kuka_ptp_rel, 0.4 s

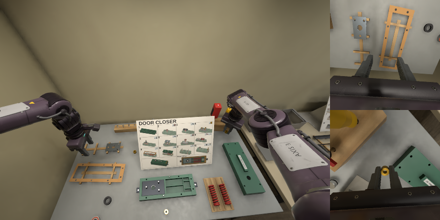R joints 74 23 -123 15 -61 32 -40, 604 -438 107, 0 0 -100, -71 -71 0, 17. L joints 100 56 -120 92 -68 4 36, 494 336 207, 0 1 -100, -100 0 0, 53. Torso joints 925. Base. Head -5 44. Camera 140 -7 789, 71 -6 -70, -8 -100 0

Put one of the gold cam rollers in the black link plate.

R: PTP_REL {A1 1.81, A2 16.04, A3 16.98, A4 26.69, A5 -3.12, A6 -21.27, A7 1.82}
R: GRIP(0.0)
L: PTP_REL {A1 -0.06, A2 0.01, A3 -0.03, A4 -0.06, A5 0.08, A6 0.00, A7 -0.06}
